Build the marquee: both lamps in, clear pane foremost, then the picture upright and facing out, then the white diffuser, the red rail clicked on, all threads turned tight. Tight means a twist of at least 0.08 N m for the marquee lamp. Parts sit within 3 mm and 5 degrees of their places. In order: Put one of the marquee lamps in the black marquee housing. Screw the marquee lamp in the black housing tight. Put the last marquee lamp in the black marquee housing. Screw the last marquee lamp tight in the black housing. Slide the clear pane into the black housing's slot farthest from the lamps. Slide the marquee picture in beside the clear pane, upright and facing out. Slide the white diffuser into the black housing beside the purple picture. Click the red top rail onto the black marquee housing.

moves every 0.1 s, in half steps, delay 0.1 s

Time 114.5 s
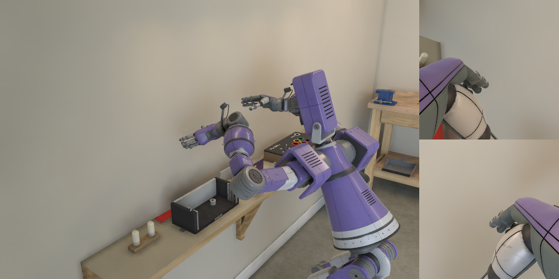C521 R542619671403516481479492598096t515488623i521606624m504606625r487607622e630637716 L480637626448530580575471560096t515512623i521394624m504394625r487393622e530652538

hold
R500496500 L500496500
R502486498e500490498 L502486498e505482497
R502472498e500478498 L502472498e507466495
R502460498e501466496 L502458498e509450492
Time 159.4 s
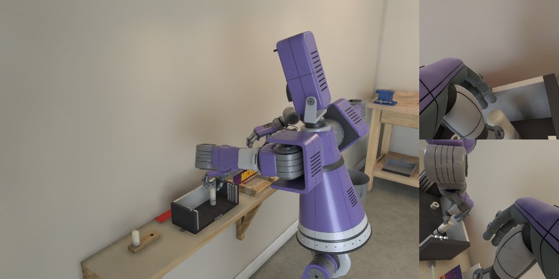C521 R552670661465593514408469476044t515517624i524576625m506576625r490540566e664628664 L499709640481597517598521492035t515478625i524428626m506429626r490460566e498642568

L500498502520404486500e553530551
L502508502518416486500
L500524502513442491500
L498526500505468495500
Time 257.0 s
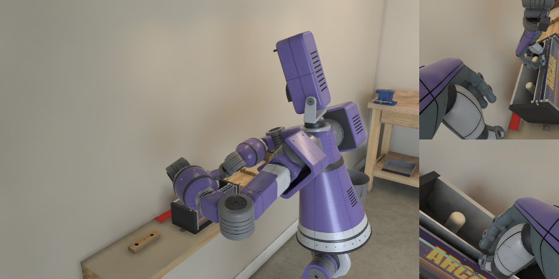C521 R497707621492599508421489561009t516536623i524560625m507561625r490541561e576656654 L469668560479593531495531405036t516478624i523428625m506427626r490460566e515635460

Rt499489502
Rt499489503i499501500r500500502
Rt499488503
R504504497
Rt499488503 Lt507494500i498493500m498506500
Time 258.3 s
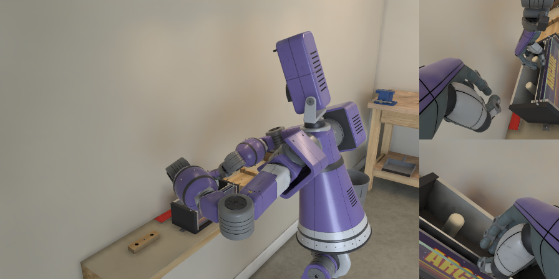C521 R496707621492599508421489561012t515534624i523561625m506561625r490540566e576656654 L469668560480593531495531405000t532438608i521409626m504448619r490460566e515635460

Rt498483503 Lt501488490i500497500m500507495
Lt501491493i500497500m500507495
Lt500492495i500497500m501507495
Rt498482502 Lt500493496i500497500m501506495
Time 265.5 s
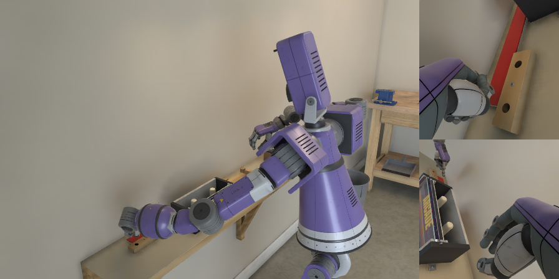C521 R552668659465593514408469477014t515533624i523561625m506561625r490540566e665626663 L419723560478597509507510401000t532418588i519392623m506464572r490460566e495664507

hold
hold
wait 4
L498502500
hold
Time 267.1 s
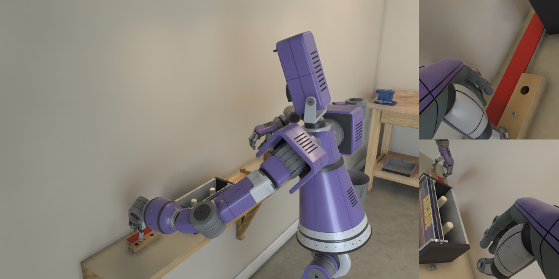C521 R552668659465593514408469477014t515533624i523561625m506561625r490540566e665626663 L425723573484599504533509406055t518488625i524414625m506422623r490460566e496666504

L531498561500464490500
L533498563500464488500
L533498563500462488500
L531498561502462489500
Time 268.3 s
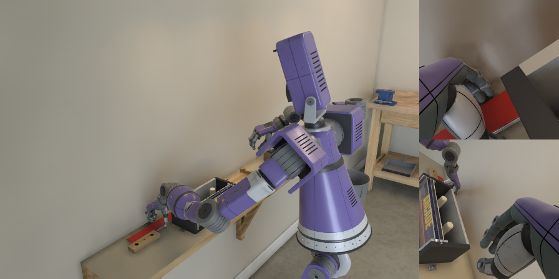C521 R552668659465593514408469477014t515533624i523561625m506561625r490540566e665626663 L439732601500600500578500438061t515491624i524415625m506415625r490460566e500675524

hold
Lt500496500i500504500m500503500
Lt500494500i500506500m500505500
Lt500494500
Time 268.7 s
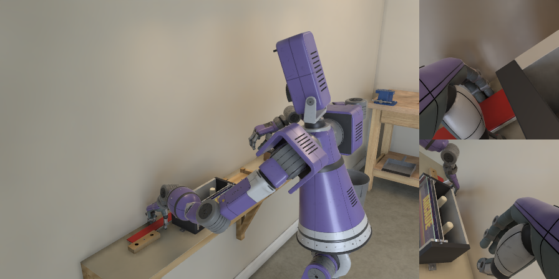C521 R552668659465593514408469477014t515533624i523561625m506561625r490540566e665626663 L439732601500600500578500438056t515488624i524418625m506418625r490460566e500675524

Lt500495500i500505500m500505500
Lt500496500i500505500m500505500
Lt500496500i500505500m500505500
Lt500496500i500505500m500499500
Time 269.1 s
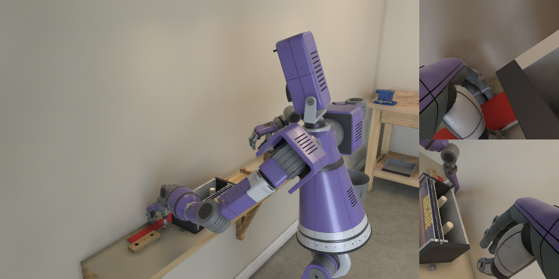C521 R552668659465593514408469477014t515533624i523561625m506561625r490540566e665626663 L439732601500600500578500438046t515483624i524423625m506422625r490460566e500675524

Lt500490499i499504500m500505499
Lt503467491i498515497m500516495r500500497
Lt506449477i497526492m499526490
L498496500t507446472i497530490m499528488r500500497
L498480500t507445471i497532490m499530488r500500497
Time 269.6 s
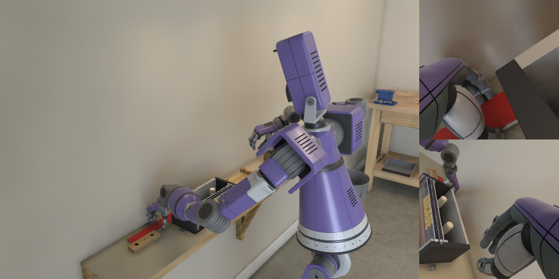C521 R552668659465593514408469477014t515533624i523561625m506561625r490540566e665626663 L439732601500600500578500438041t515480624i523424625m506423625r490460563e500675524

L498456502
L498430502r500500497
L500410500m499530488r500500497
L500402500
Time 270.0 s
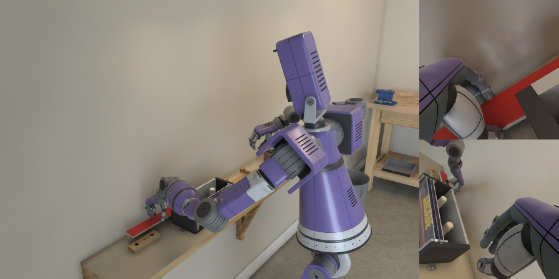C521 R552668659465593514408469477014t515533624i523561625m506561625r490540566e665626663 L439718601500600500578500438041t515480624i523424625m506424625r490460559e497672522

L502400500t507445470r500499498e476464491
L513404504e478466494
L530412506e485474497
L558444515r500499498
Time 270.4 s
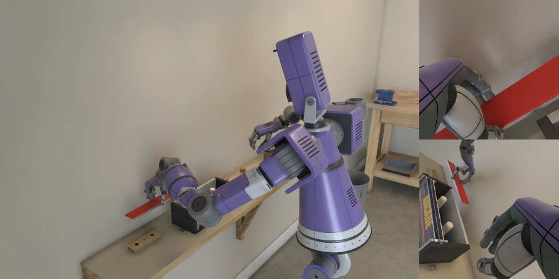C521 R552668659465593514408469477014t515533624i523561625m506561625r490540566e665626663 L442698602499600500578500438041t515480624i523424625m505424625r490459557e493665520

L582480520
L597502528500502498500
L597506528
L601512527
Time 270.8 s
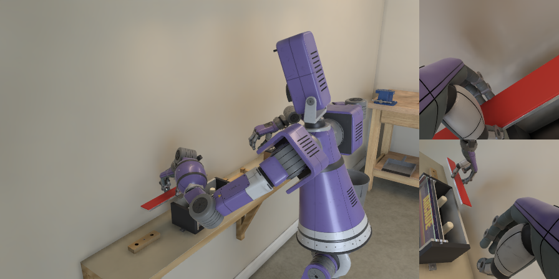C521 R552668659465593514408469477014t515533624i523561625m506561625r490540566e665626663 L461696607500600500578500437041t515480624i523424625m505424625r490458556e496669521

L599512527
L597510528500502500500
L597510526
L597510526
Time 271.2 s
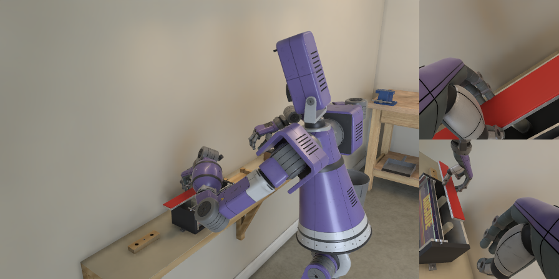C521 R552668659465593514408469477014t515533624i523561625m506561625r490540566e665626663 L483698613499600500578501437041t515480624i523424625m505424625r490458556e500676526

L591510525498502498500e519520535
L578508521
L556506515
L528502509
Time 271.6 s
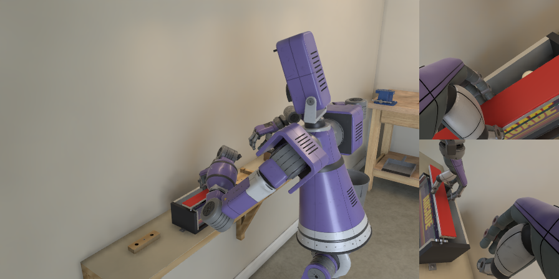C521 R552668659465593514408469477014t515533624i523561625m506561625r490540566e665626663 L500700618500600499577500436041t515480624i523424625m505424625r490458556e505680533

L509500502
hold
hold
L496510503502500498500
L495518505502502498500
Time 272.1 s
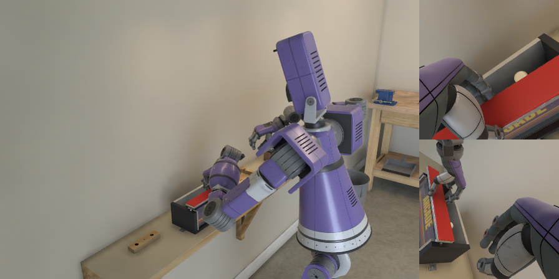C521 R552668659465593514408469477014t515533624i523561625m506561625r490540566e665626663 L501701618500600499577499436041t515480624i523424625m505424625r490458556e505680533

L496518503502502498500
L498514502
L500512500t506445470i498532489r499499500
L502510500
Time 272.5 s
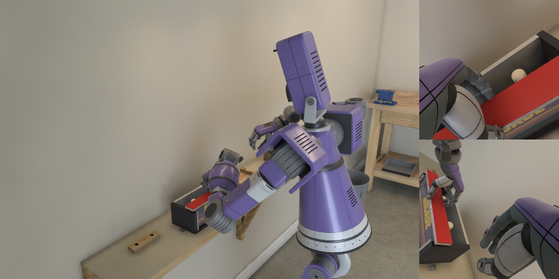C521 R552668659465593514408469477014t515533624i523561625m506561625r490540566e665626663 L500704619502600500577499436041t515480624i523424625m505424625r490458556e506681532

L500506500
L500502500
hold
hold
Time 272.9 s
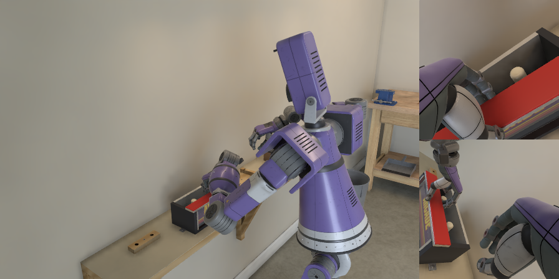C521 R552668659465593514408469477014t515533624i523561625m506561625r490540566e665626663 L500706619502600501577499436041t515480624i525424625m505424625r489457556e506682532

L500506500
L500512500
L500518500
L500524500
L500528500
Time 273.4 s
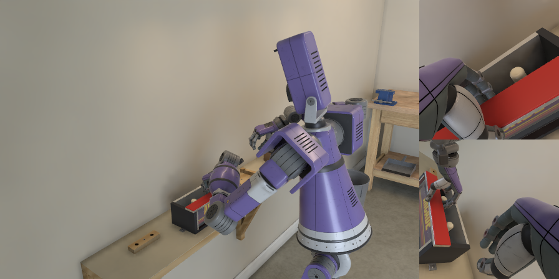C521 R552668659465593514408469477014t515533624i523561625m506561625r490540566e665626663 L500706619501600501577500436041t515481624i525425625m505425625r489457556e507682531

L500532498
hold
hold
L502522498t508444470i496530491
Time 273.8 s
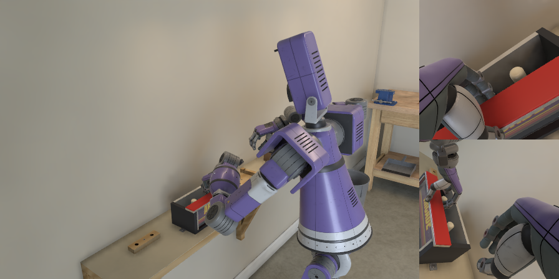C521 R553668659465593514408469477014t515533624i523561625m506561625r490540566e665626663 L500707619501600502577500436041t515481624i524426625m505426624r489457556e507682531

L502516498
L502510498
L502504498
L500498498
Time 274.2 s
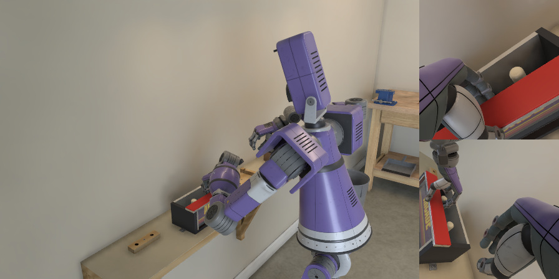C521 R552668659465593514408469477014t515533624i523561625m506561625r490540566e665626663 L500706619501600501577500436041t515481624i523425625m505425624r489457556e507682531

L500494500
L500494500
hold
hold
hold
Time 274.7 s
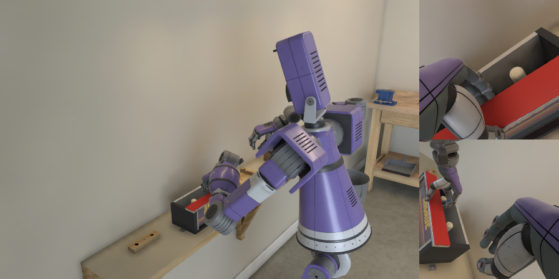C521 R552668659465593514408469477014t515533624i523561625m506561625r490540566e665626663 L500706619501600501576499435041t515481624i523425625m505425625r489457556e507682532

Lt504455482i498524494m501523492
Lt501483497i499508499m500508498
Lt500501500i500499500m499500500
Li500499500m499499500
Lt500501500i500498500m500498500
L502498498t500501500i500498500m500498500
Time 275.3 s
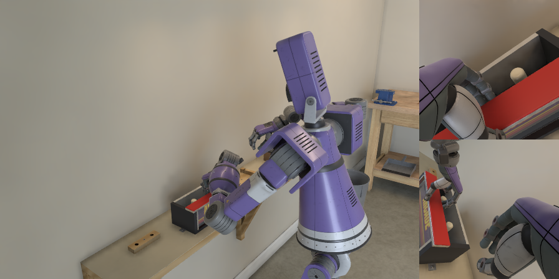C521 R552668659465593514408469477014t515533624i523561625m506561625r490540566e665626663 L500705619502600501577499436046t515484624i523423626m505422625r489457556e506682532

R500502500 Lt500504499i500495500m500495500r500501502
Lt500510499i500490500m501490500r500501505
Lt500511500i500488500m501487500r501503506
L500502500t500507500i500493500m501492500r501502507
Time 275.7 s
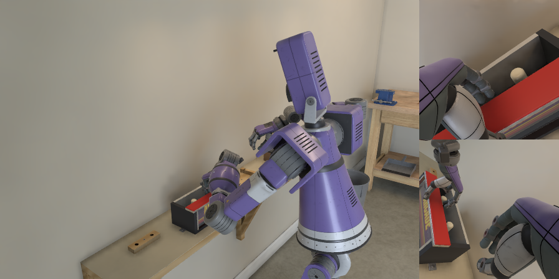C521 R552668659465593514408469477014t515533624i523561625m506561625r490540566e665626663 L500705619502600501577499436065t515492624i523413626m506413625r489459560e506682532

Li500499500m501498500
Lt500499500i500502500m500503500r500500503
Li500502500m500503500r500500502
hold
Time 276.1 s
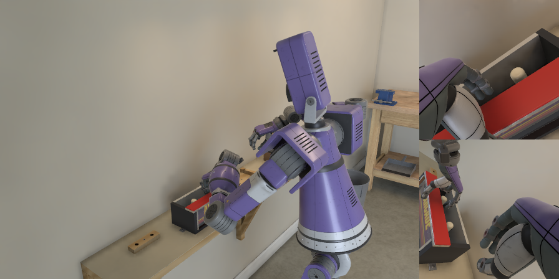C521 R552668659465593514408469477014t515533624i523561625m506561625r490540566e665626663 L500705619502600500577499436067t515494624i523412626m506412625r490460565e506682532

hold
Rt500496500i500504500m500504500 L500472500t500503500i500498500m500498500
Rt500490500i500510500m500509500 L500442498500502500500t500507500i500494500m500493500e480476514
Rt500485500i500514500m500514500 L496418491501510504500
Rt500483500i500517500m500517500 L490412480502520508500m500496500
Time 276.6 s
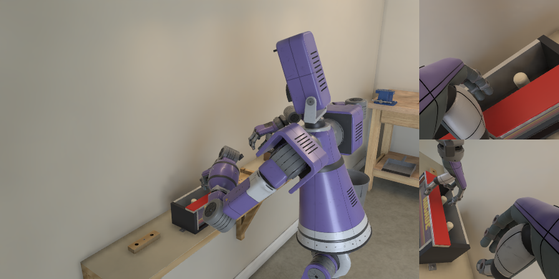C521 R552668659465593514408469477026t515526624i523567625m506567625r490540566e665626663 L500697618501600501575500434075t515498624i523408626m506408625r490460566e503677534

Rt500485500i500514500m500515500 L482432459505534515500
Rt500491500m500509500 L471456436507548525500
L467478425507556527500
L464484422508560529500
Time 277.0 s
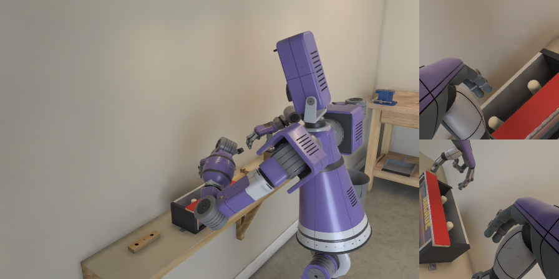C521 R552668659465593514408469477059t515510624i523583625m506584625r490540566e665626663 L495684608488599506553512416079t515500624i523406626m506406625r490460566e497670514

L460484414509558527500
L455480409509552523500
L453476407509542516500
L453474409508532509500
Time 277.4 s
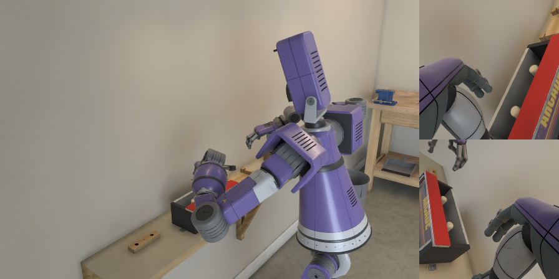C521 R552668659465593514408469477060t515509624i523584625m506584625r490540566e665626663 L486679590474595520511523403079t515500624i523406626m506406625r490460566e500649480

L455474419507522503500
L460474431506514499500
Re500500502 L462476434504508497500e534392467
Re500500502 L460474432504504497500e537426472
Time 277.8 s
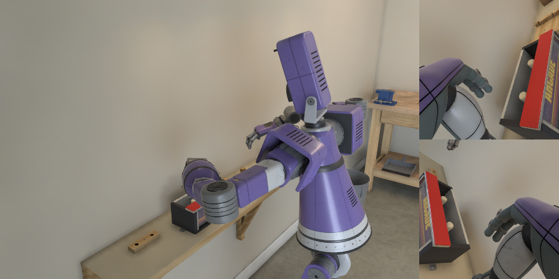C521 R552668659465593514408469477060t515509624i523584625m506584625r490540566e665626663 L477674573476593528496528404079t515500624i523406626m506406625r490460566e508620466

L463474438503504495500e535466473
L469478447503504495500
L480484463503502495500
L491496484
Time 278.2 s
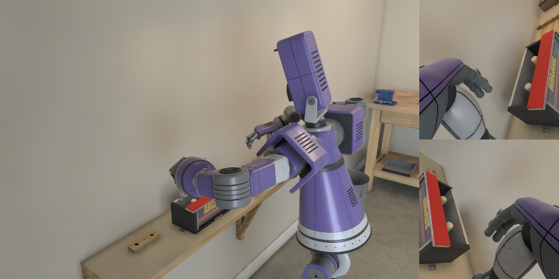C521 R552668659465593514408469477060t515509624i523584625m506584625r490540566e665626663 L469669561479593531495531405079t515500624i523406626m506406625r490460566e514614462

hold
L500500500
hold
hold
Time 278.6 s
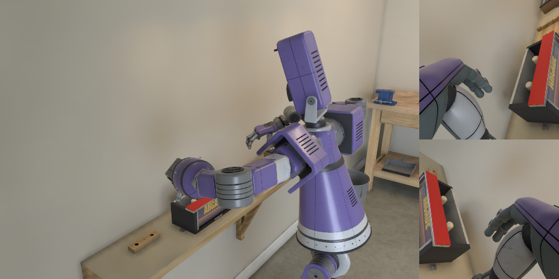C521 R552668659465593514408469477060t515509624i523584625m506584625r490540566e665626663 L469668559480593531495531405079t515500624i523406626m506406625r490460566e514614462

hold
hold
hold
hold
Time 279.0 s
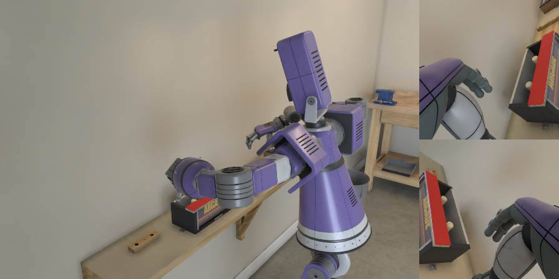C521 R552668659465593514408469477060t515509624i523584625m506584625r490540566e665626663 L469668559480593531495531405079t515500624i523406626m506406625r490460566e514614462

hold
hold
hold
hold
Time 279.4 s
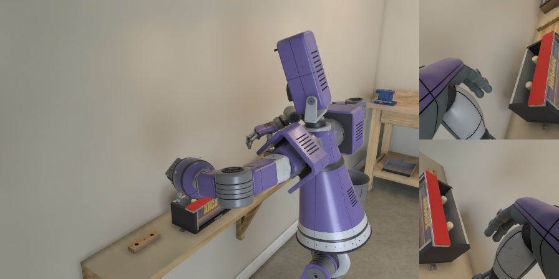C521 R552668659465593514408469477060t515509624i523584625m506584625r490540566e665626663 L469668559480593531495531405079t515500624i523406626m506406625r490460566e514614462

done
